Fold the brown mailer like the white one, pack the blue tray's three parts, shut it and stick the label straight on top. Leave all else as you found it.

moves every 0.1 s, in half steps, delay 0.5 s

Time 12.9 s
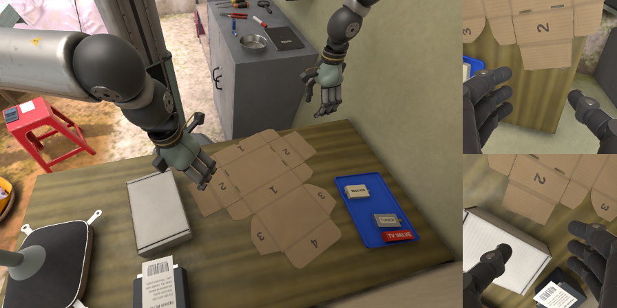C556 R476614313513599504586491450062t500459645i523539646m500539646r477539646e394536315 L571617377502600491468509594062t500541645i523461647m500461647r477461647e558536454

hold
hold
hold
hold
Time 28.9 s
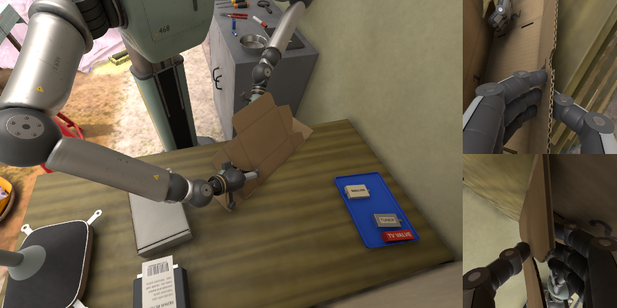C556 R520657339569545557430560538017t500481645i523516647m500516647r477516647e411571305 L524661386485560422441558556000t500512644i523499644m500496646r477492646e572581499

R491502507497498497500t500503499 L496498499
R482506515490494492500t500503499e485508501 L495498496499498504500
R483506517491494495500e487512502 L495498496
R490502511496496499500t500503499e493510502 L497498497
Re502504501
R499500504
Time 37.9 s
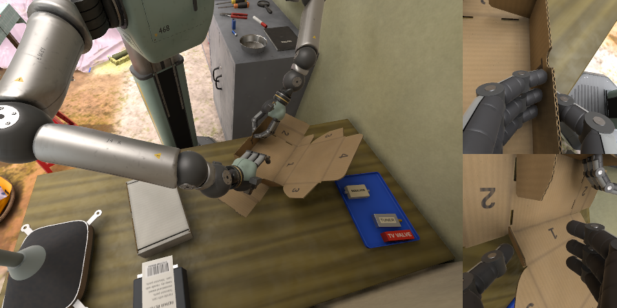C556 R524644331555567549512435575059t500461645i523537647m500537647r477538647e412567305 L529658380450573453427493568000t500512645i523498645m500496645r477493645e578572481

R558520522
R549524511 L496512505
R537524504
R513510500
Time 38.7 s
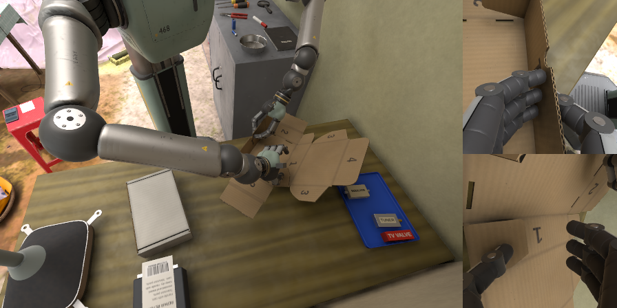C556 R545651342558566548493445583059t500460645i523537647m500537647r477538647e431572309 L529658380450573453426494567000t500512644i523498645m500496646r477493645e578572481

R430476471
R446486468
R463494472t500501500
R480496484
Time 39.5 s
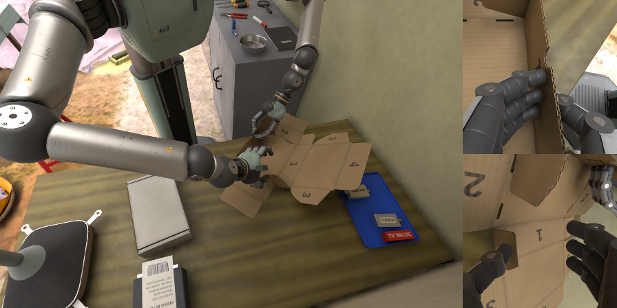C556 R528644336558566548493445583060t500460645i523537647m500537647r477538647e415567305 L529658380450573453426494567000t500512644i523498645m500496646r477493645e578572481

R489496494
R468492482504502501500
R457488477516510510500 L496510505
R460488480531522521500 L496506505
R472492484546532533500 L495502507501504503500
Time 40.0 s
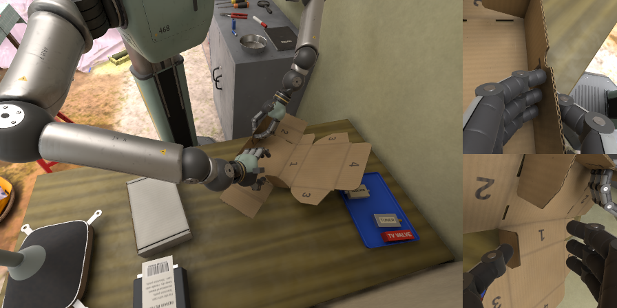C556 R527644335558566548493445583059t500461645i523537647m500537647r477538647e413567305 L529658380450573453426494567000t500512644i523498645m500496646r477493645e578572481

R483496488559540542500 L495502509501510503500
R491498490566544549500e513518505 L493500508499514502500
R491498490567544551500 L491500507499518502500i500504498r500509497
R491496490564544552500 L490502509500520500500
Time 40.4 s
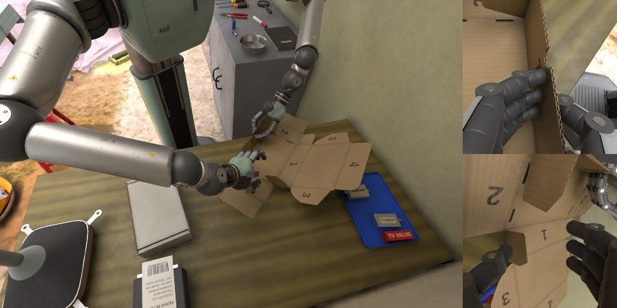C556 R520642331557565550501438579059t500461645i523537647m500537647r477538647e407566305 L529658380450573453426494567000t500512644i523498645m500496646r477493645e578572481

R490498492564542554500 L491502507502520501500
R492498493564538554500 L491502507501516503500
R492498493566536555500 L494506504499512502500
R492498493565536557500 L496508505
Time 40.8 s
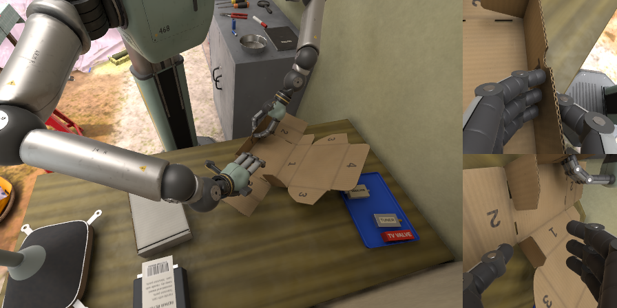C556 R517642328554560560538420546059t500461645i523537647m500537647r477538647e407569305 L528658381448573456430493571000t500512644i523497645m500496646r477494645e579572481

R492500493564534561500 L496510505
R496500494564530561500 L497510503502502501500
R503504497565528561500
R506508500564524561500e560516515
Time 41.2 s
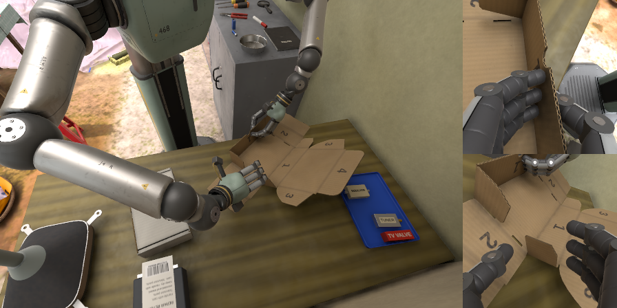C556 R515641326552549570575435491059t500461645i523537647m500537647r477538647e410575306 L527658383442573463440493580000t500512644i523497645m500496646r477494645e579571477

R508508501564522561500e566512517
R506506500554518551500
R506504502541512540500
R504502501526506524500
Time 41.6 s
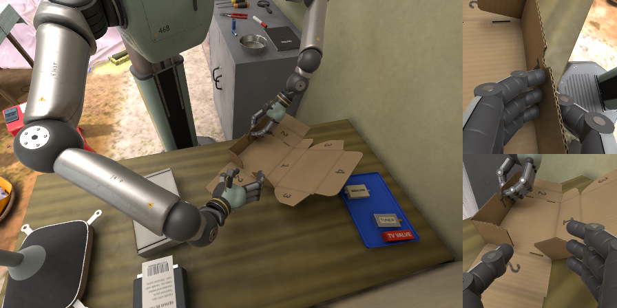C556 R514641324551536578585488449059t500461645i523537647m500537647r477538647e416582308 L526658383441573464443494582000t500512644i523497645m500496646r477494645e579571476

R501498503509504510500
hold
hold
hold
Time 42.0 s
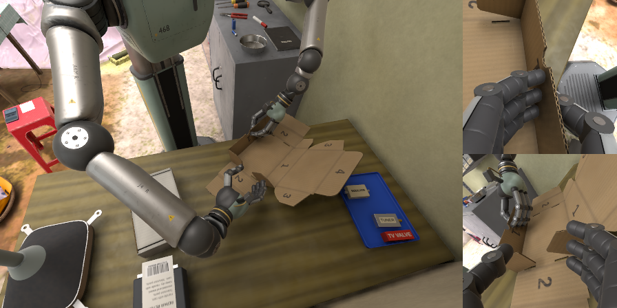C556 R516642324552520583566553446059t500461645i523537647m500537647r477538647e431585313 L526658383441573465443494582000t500512644i523497645m500496646r477494645e579571476

Li500505498r500507498
Rt500499500i500501500m500501500r500501500
Rt500490501i500511501m500511501r500510501
Rt500467498i500532498m500532498r500527499
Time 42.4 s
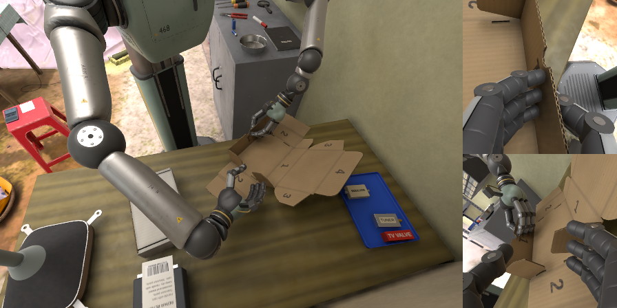C556 R516643324553518583560562449059t500461645i523537647m500537647r477538647e432586313 L526658383441573465443494582000t500512644i523497645m500496646r477494645e579571476

Rt500449488i500551489m500551489r500543494
Rt500448480i500546486m500546486r500550484
Rt500464481i500534483m500534483r500534485
Ri500518488m500518488r500522486
hold
Rt500494494
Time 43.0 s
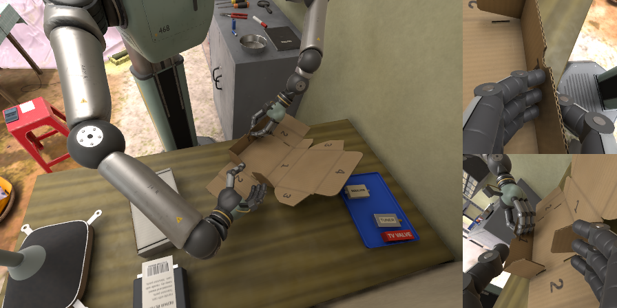C556 R516643324553518583560561449082t500450646i523550648m500550648r477549648e432586313 L526658383441573465443493582000t500512644i523497645m500496646r477494645e579571476

hold
R499502502t500500501i500498501m500498501r500498501
R506514500501498498500t500504504i500494504m500494504r500494504 L499512504
R513526500499498497500i500494504r500494504 L499514504
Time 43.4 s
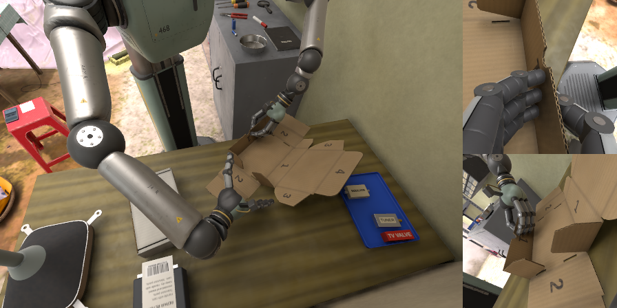C556 R516643324553518583560561449126t500404631i523599631m500599631r477597633e432586313 L526658383441573465443493582000t500512644i523497645m500496646r477494645e579571476

R524524511497498497500t500506505i500494503m500494503r500494503 L499516504502498501500
R529520525498496495500t500505505i500495503m500495503r500495503 L499518504504494501500t500478488i500508496r500509496
R527510537496496492500t500505504i500496502m500496502r500496502 L501518503505488504500
R517504542493498489500t500503502i500498501r500498501 L502518501505482504500
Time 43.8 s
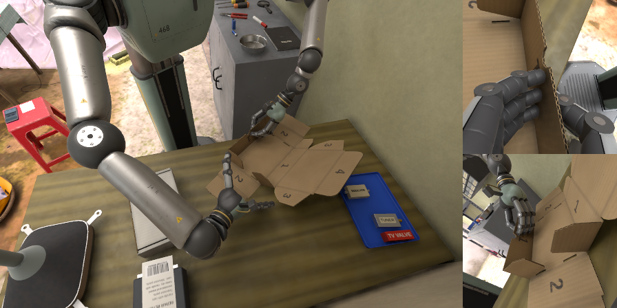C556 R516643324553518583560561449126t500398626i523601629m500601630r477601629e432586313 L526658383441573465443493582000t500512644i523497645m500496646r477494645e579571476

R504502544490500486500t500508505i500495503m500495503r500495503 L504516499507478505500
R493502544486500485500t500501501i500499500m500499500r500499500 L503516499507478505500
R487502542484502486500t500504502i500498501m500498501r500498501 L503516499506482502500
R486502540481504487500t500498499i500501500m500501499r500501499 L502516501506488502500
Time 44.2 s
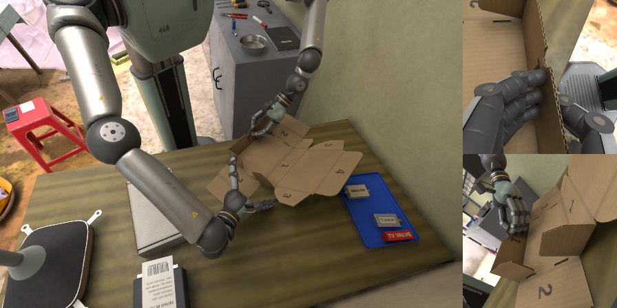C556 R521648326551517584563559450126t500404631i523594634m500593634r477593634e440587317 L526659383442573464441493581000t500512645i523497645m500496645r477494645e579571476

R485508535479506486500i500500501 L501516503504492501500
R487514531477506486500m500501500
R488522528475504487500i500497502r500501500
R489528524473500486500
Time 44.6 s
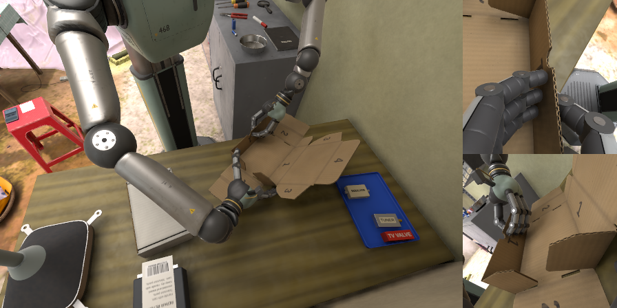C556 R523649335552518583569549446126t500409635i523591635m500589636r477589636e432593317 L527659382445572458431489572000t500512644i523499644m500496645r477493645e579573480

R491532518472498484500i500496502m500498502
R493532513472498484500m500497502
R497526509475498487500i500496502
R497520508482498491500m500497502
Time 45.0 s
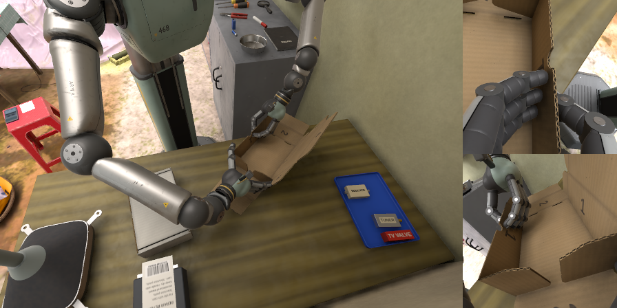C556 R520651342558525578571532437126t500407634i523593634m500592634r477590635e414603318 L528658382447572456427488568000t500512644i523499644m500496645r477493645e578573481

Ri500495503m500497502
R498506506
Ri500494504m500497502
Rm500496502
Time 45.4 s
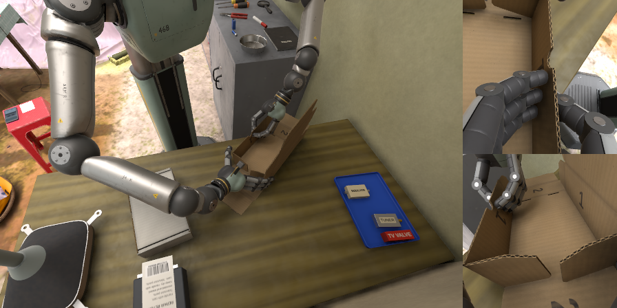C556 R518657345562534570572509432126t500407634i523592634m500593635r477591635e406606320 L528658382447572456427488568000t500512644i523499644m500496645r477493645e578573481

R498504506499496502500t500503502i500497502m500497502r500498502
R504504501499494502500t500506504i500499501m500498501r500495504
R509502499501490503500m500499501r500494504
R515500495502488501500t500504503i500499500r500493504
R515498493502490501500t500504503i500499500r500497502
